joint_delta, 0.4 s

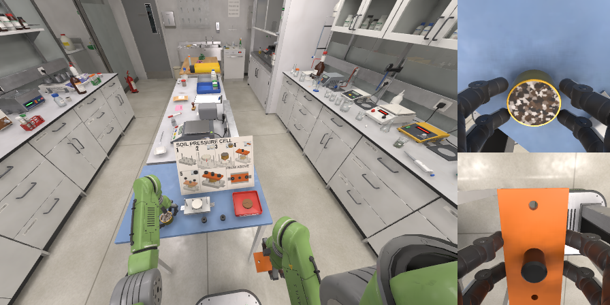R joints -2 -56 46 125 115 154 -63, 239 -191 75, 0 0 -100, -100 0 0, 53, tips 19 -34 146, 18 35 146, -18 35 146, -18 -34 146. L joints 8 -15 59 61 131 134 -102, 478 249 30, -1 -1 -100, 71 -70 0, 51, tips 19 33 146, 18 -34 146, -18 -33 146, -18 34 146. Torso joints 759. Base. Camera 114 -10 762, 73 -9 -68, -12 -99 0

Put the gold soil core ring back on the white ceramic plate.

R500499501500500500500485t500531490i499455481m499454480r499545480 L499499494505505492506473t500479494i500530491m500530491r500470491 B500500500
